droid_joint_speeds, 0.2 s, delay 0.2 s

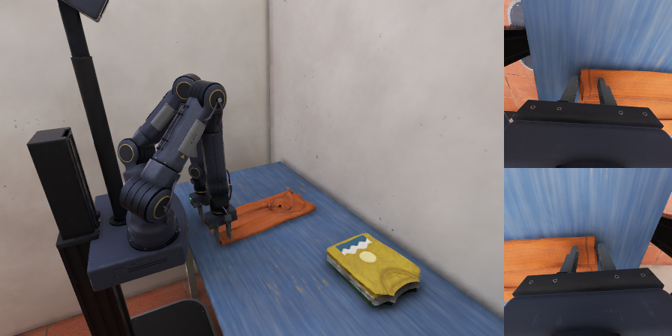R joints -36 55 -20 132 -58 0 -14, 300 -88 28, 3 5 -100, -99 -10 -3, 36. L joints -42 57 -20 134 -14 -2 -42, 283 73 27, 3 -4 -100, 99 10 3, 36. Torso joints 573. Base. Camera 60 -980 731, 35 84 -42, 92 -40 -4

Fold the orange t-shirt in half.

[-0.05, 0.07, -0.03, -0.02, 0.04, -0.03, 0.01, 0.67, 0.00, 0.04, 0.00, -0.01, 0.01, -0.03, 0.00, 0.67, 0.000, 0.000, 0.000, 0.00]
